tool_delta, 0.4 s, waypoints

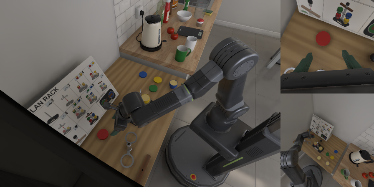R -122 672 326, -46 89 0, -1 0 100, 81. Camera 757, 1 78 62, 100 -2 0

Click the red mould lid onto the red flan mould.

R527485552499502502500
